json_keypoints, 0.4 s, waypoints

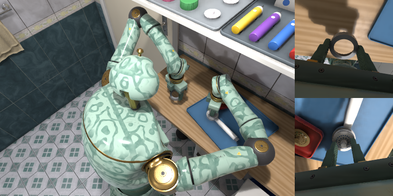R 482 -39 60, -1 0 -100, -81 -59 0, 31. L 367 129 84, -1 1 -100, 17 -99 -1, 61. Base. Camera 48 -398 931, 17 56 -81, 89 -44 -11
{"right": {"points": [482.4, -39.4, 179.6, 502.1, -24.1, 59.5, 461.3, -53.8, 59.6]}, "left": {"points": [367.8, 127.8, 204.3, 373.6, 89.0, 83.9, 360.1, 168.9, 84.8]}, "base": [0.0, 0.0, 0.000]}

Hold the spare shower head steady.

{"right": {"points": [504.6, -119.6, 205.9, 493.9, -87.3, 90.4, 477.7, -99.0, 90.3]}, "left": {"points": [413.4, 66.5, 209.3, 418.7, 32.8, 89.0, 406.9, 101.7, 89.5]}, "base": [0.1, -0.1, 0.000]}
